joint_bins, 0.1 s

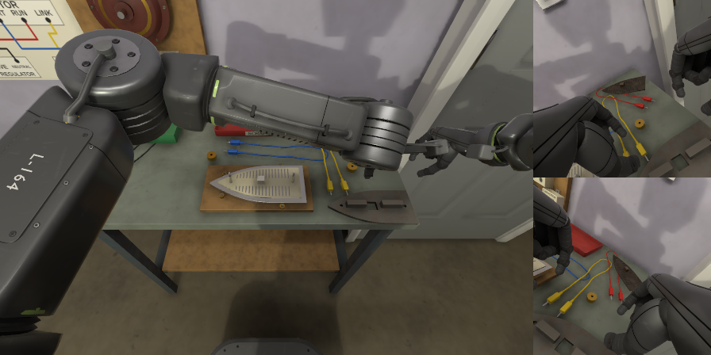R joints 118 90 -120 127 75 -49 43, 452 -302 148, 3 25 -97, 100 8 5, 15, tips 13 20 104, 13 59 105, 5 36 63, -9 33 55, -18 33 50. L joints 99 -5 -99 97 57 -75 114, 445 -195 151, 0 -28 -96, -100 1 0, 15, tips 13 -20 104, 12 -59 105, 5 -36 62, -8 -33 56, -18 -33 50. Torso joints 660. Base. Head 0 52. Camera 128 -3 523, 61 0 -79, 0 -100 0

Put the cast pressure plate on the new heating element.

128 130 129 129 130 127 131 47 128 128 128 128 128 128 128 128 128 128 128 128 128 128 128 127 127 129 127 127 129 129 48 128 128 128 128 128 128 128 128 128 128 128 128 128 128 128 128 128 128 128 128 128
